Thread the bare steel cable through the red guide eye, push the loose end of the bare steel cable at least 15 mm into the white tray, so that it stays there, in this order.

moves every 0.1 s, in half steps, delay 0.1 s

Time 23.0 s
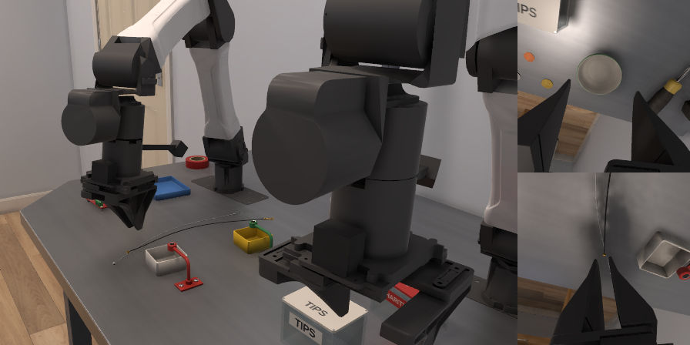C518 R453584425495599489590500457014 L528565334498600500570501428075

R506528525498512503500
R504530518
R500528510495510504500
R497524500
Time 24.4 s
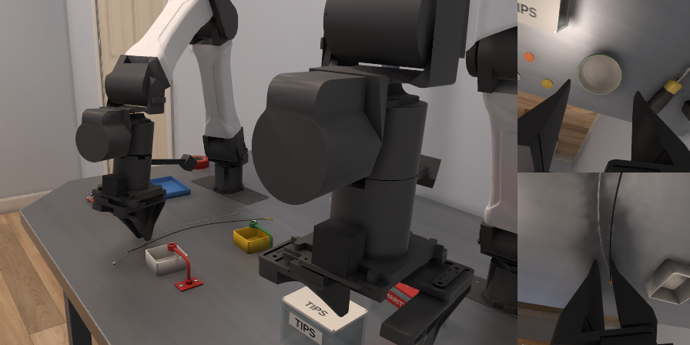C518 R455591431494599488587500451014 L528565334498600500570501428075

R493514499
R493518499
R494518498
R495516496
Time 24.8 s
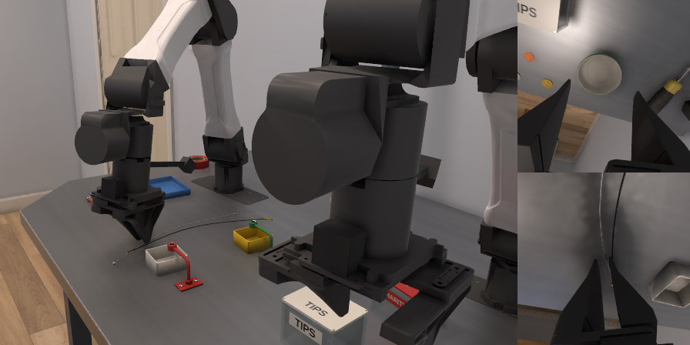C518 R454593431494599489587500451014 L528565334498600500570501428075

R495512496
hold
hold
R495510496499500502486
hold
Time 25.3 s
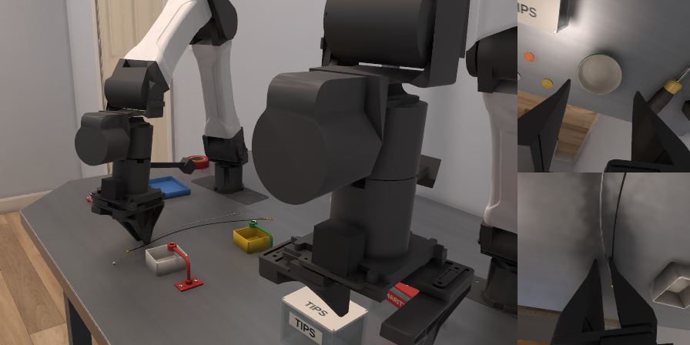C518 R454593431494599489587500451013 L528565334498600500570501428075

hold
hold
R483506502
R484500501
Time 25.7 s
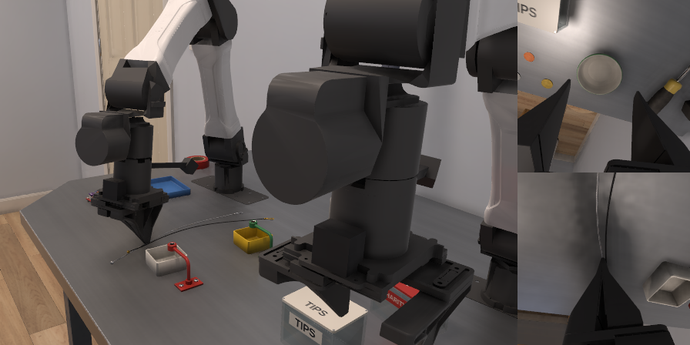C518 R456593431497599487587496450000 L528565334498600500570501428075

R488484496
R492464491
R498440486502498507500
R508420486
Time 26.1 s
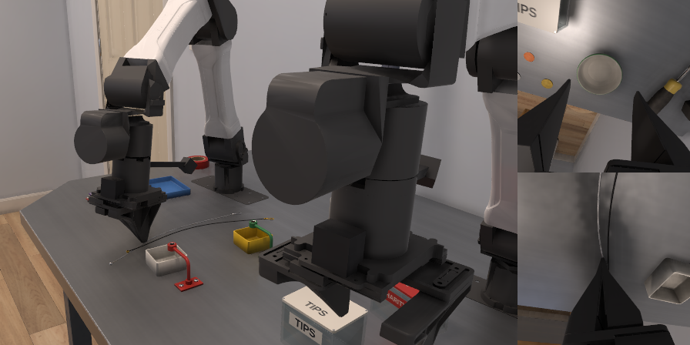C518 R455591429494599487587498451000 L528565334498600500570501428075

R514404488503500502500
R519392492502502501500
R522382497500504500500
R523374500497504500500
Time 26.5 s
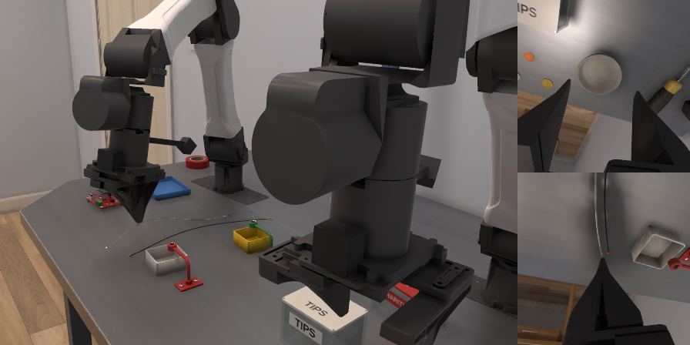C518 R455579424492598483588499452000 L528565334498600500570501428075

R523366500493504502500
R523362500490504503500
R522366502490502503500
R521376506492504504500
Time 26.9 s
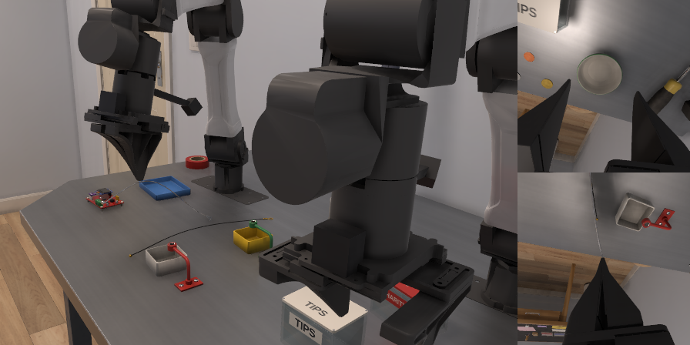C518 R457558419489596475588497452000 L528565334498600500570501428075

R517398511496504502500
R516426515499504502500
R512456517
hold
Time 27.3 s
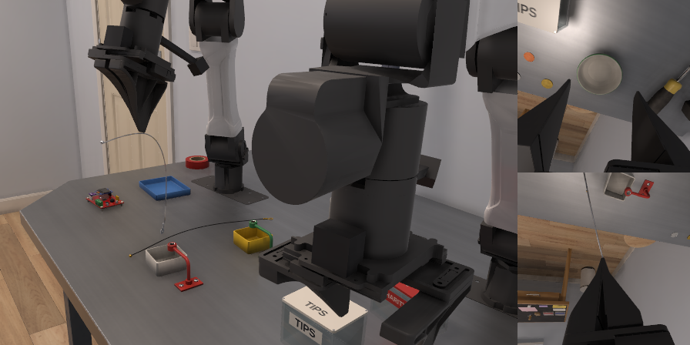C518 R459540417487593466588495452000 L528565334498600500570501428075

hold
hold
R501502508
hold
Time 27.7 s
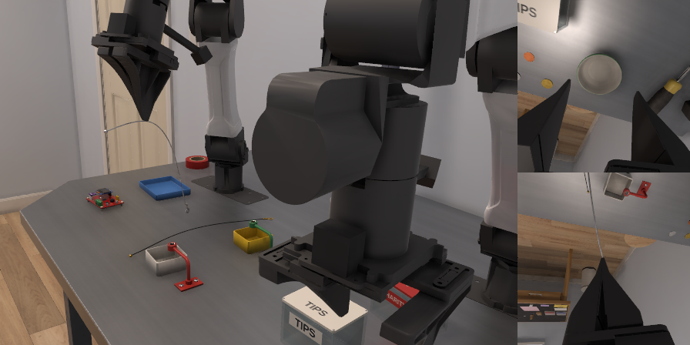C518 R460538419487594467588495452000 L528565334498600500570501428075

hold
hold
hold
hold
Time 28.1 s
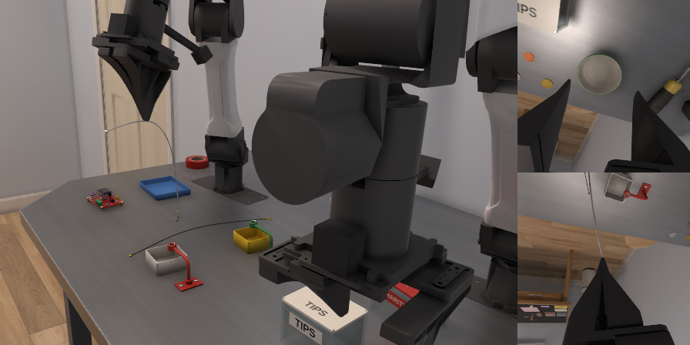C518 R461538419487594468587496452000 L528565334498600500570501428075

hold
hold
hold
hold
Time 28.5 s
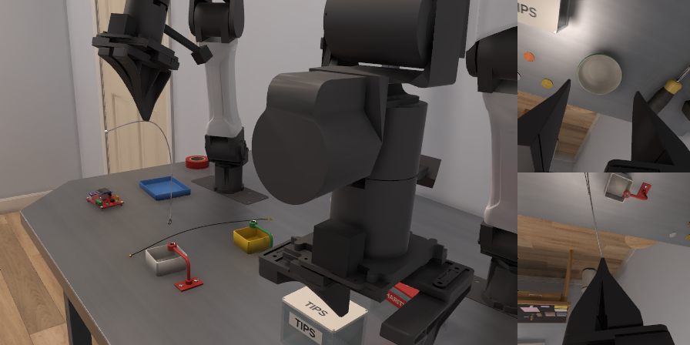C518 R461538419487594468587496452000 L528565334498600500570501428075

hold
hold
hold
hold
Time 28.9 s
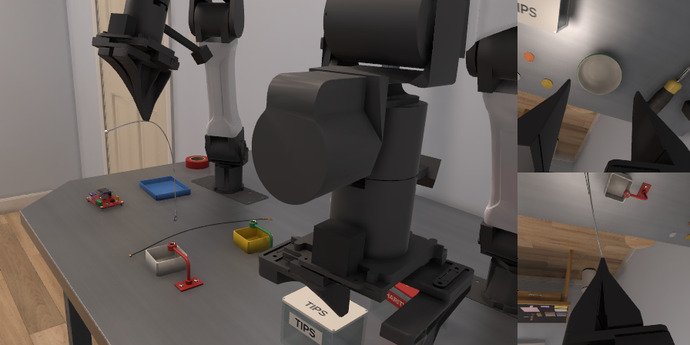C518 R461538419487594468587496452000 L528565334498600500570501428075

hold
hold
hold
hold
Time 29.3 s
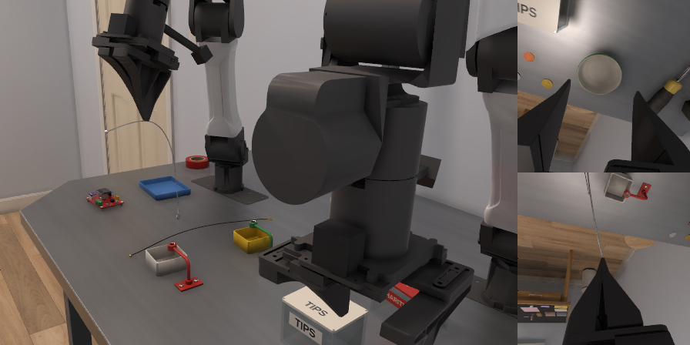C518 R461538419487594468587496452000 L528565334498600500570501428075

hold
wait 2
R499502502500504497500 L500500500500504500500
R500502500501508493500 L500500500500508503500
R505502496497514485500 L500500500501518506500
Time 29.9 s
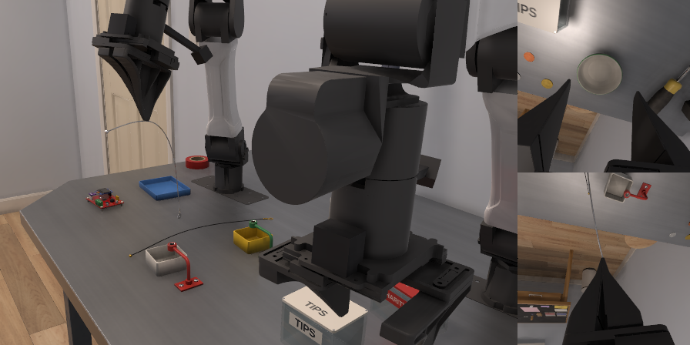C518 R460538419487594468587496452000 L528565334498600500570501428075

R509502495496520476500 L500500500500530510500
R515500491493526467500 L496498499501540516500
R520500487491532460500 L494498498500550520500
R525498487490534454500 L491498498500556523500
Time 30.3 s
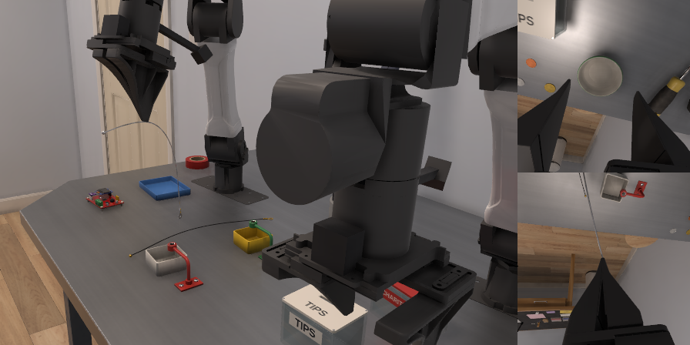C518 R460538419491594467583489445000 L529565335497600501563503422075

R529498485491536450500 L490498497502558524500
R531498483492534448500 L488498496500560526500
R532498479494534445500 L488500496500562526500
R533498477496532444500 L488498499500562526500
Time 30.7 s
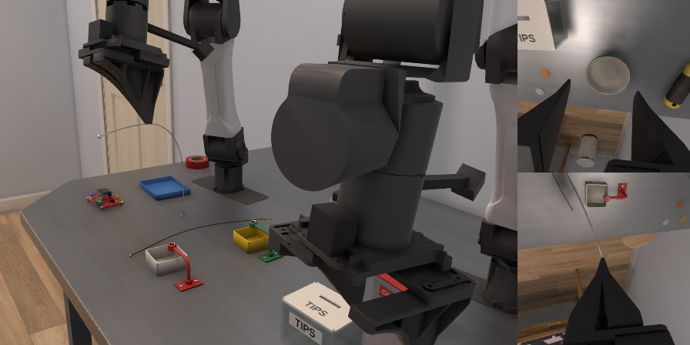C518 R462538417504593464569471434000 L529565335489599503543508410075

R533496477497530442500 L488498499500562526500
R534496479500530442500 L488498499500562526500
R534494479500528442500 L488498499500562526500
R533494480502528441500 L488498499500562526500
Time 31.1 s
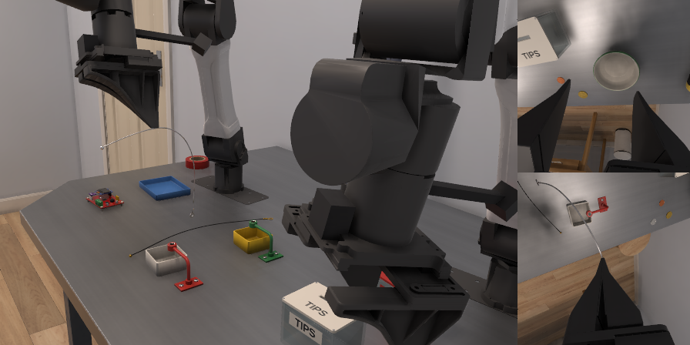C518 R464538415521590461550456425000 L529565335480598508517512402075

R533494480505528441500 L488498499500564526500
R532494479507526439500 L489498501500564526500
R530494480509526439500 L490498503500564526500
R530494480511526440500 L492496507500564526500
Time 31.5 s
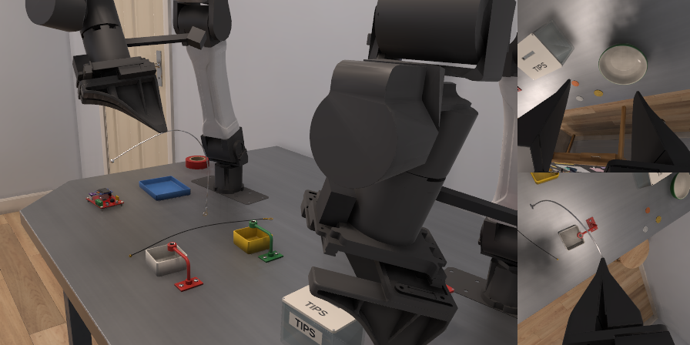C518 R468539413537584460528448419000 L528565335474595515489512401075

R529496482512526441500 L494496508502562524500
R528498484517526442500 L495496509502562524500
R523504483518526443500 L495496509502562524500
R521510483522526446500 L497498510503564522500
